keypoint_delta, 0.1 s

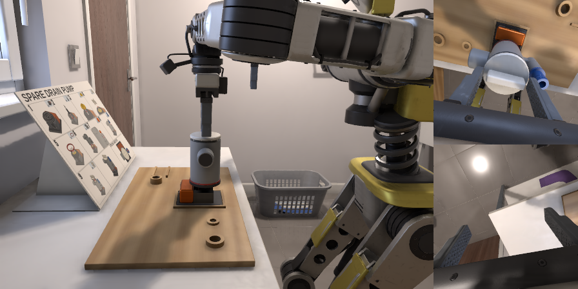R 132 70 1111, 0 100 0, -9 0 -100, 110. L -22 141 681, 0 100 0, -7 0 100, 66. Base. Camera 1130, 1 26 97, 100 -2 0

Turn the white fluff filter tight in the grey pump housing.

R500500500 L500499500471501493529501507
